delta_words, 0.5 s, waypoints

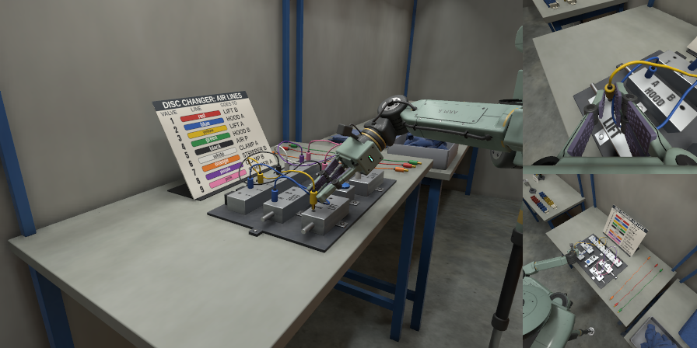R 127 272 697, -72 64 -27, -35 0 94, 15. Base. Camera 362, -1 31 95, 100 2 0

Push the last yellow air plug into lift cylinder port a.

R right 1 down 13 close 14 B500500500
